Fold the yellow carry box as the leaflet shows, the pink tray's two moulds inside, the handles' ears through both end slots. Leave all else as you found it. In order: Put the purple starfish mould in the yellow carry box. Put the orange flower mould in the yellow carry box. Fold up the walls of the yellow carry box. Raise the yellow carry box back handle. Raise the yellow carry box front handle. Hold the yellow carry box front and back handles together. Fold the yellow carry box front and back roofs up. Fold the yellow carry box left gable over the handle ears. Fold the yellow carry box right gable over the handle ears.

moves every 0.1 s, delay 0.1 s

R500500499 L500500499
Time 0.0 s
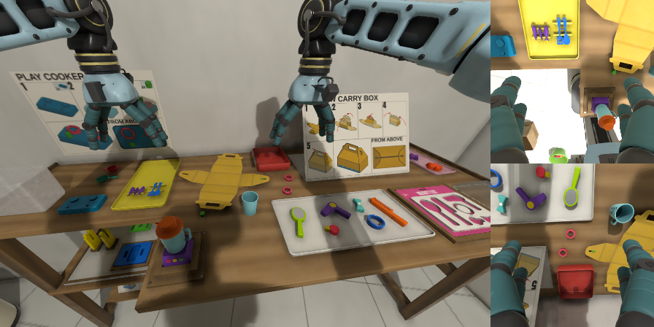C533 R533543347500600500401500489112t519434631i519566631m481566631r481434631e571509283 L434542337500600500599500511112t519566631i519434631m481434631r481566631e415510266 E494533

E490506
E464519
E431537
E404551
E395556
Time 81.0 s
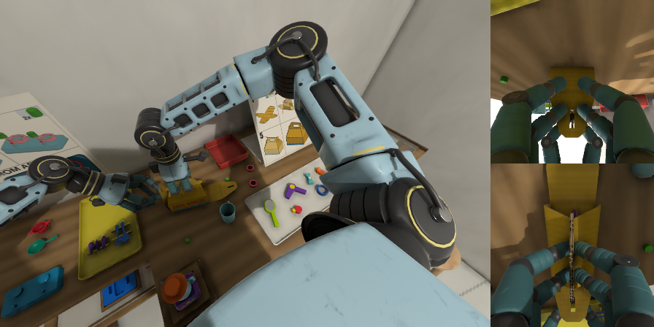C550 R451613320500600500528500404000t518493628i519507628m481507628r481493628e522531332 L429617313564574519472500596011t519513631i519486631m481486631r481514631e389560228 E462550

Rt500510495i500486493 L510503503
L510502502
L510502502
hold
hold
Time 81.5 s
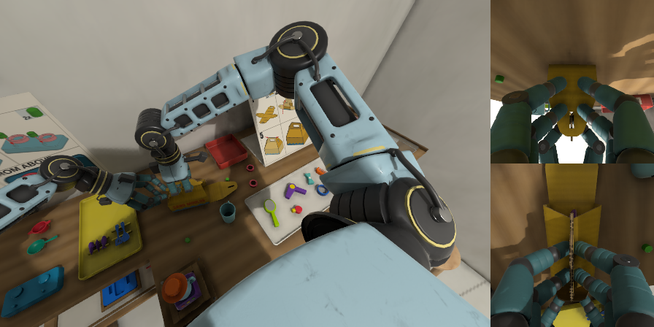C550 R452613320500600500528500404000t518493628i519507628m481507628r481493628e522531332 L433618315564574518473500596011t519513631i519486631m481486631r481514630e390560230 E462550

Lr500500501
L506500501500500500500m500499501
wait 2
R500497499 L485497495498500506500
R500488499500499500500 L467494490497500511500
R500474499500493500500 L457495487496500514500
R501462498500484500500 L461497488496500514500
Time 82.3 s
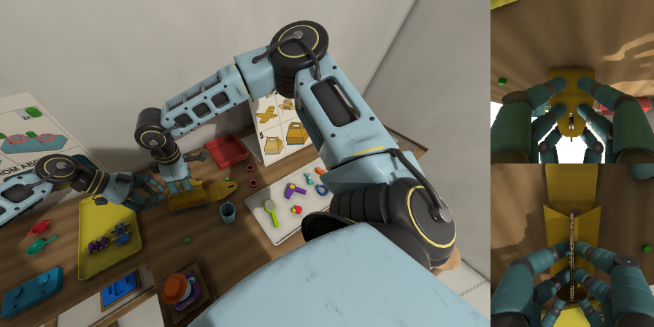C551 R452612319500600500528500404000t518493628i519507628m481507628r481493628e522530331 L428617313560578517473500596011t519513631i519486631m481485631r481514631e389558228 E462550

R501464498500468500500 L467501489496500514500m500501500
R501473499500453500500 L470503490496500514500
R501485501500440500500 L471503491496500513500
R501493501500433500500e501507503 L471503491496500513500
R501498500500429500500e500508503 L471503492497500513500
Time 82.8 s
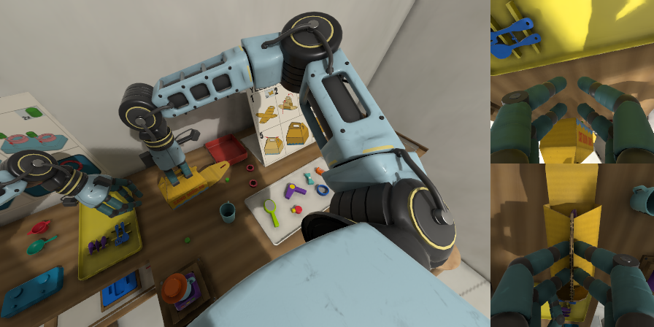C550 R452599319500600500571500429000t518493628i519507628m481507628r481493628e526528332 L413618308544589512472500596011t519514631i519486631m481486631r481514631e388553226 E462550

R501499499500427500500 L473503492497500513500
R501499499500427500500 L481502494
R501500500500427500500 L491501496498500505500
R501500500500427500500
R500500500500427500500e498508502
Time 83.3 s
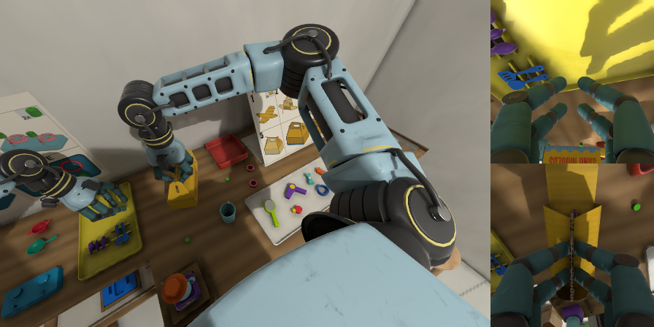C550 R452599320500600500596500529000t518493628i519507628m481507628r481493628e526532333 L402619306530595509472500596011t519514631i519486631m481486631r481514631e388550226 E462550

R500500500500427500500
R500500499500428500500
R500499499500433500500
R501500500500440500500
R501499500500453500500
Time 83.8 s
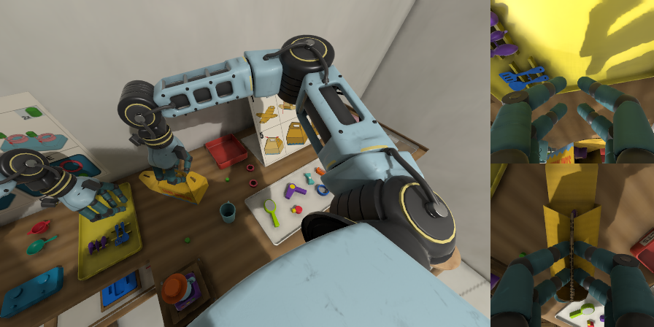C550 R452599320500600500521500598000t518493628i519507628m481507628r481493628e526536334 L402619306530595508472500596011t519514631i519486631m481486631r481514631e388550226 E462550

R501500500500466500500
R501499499500480500500
hold
hold
hold
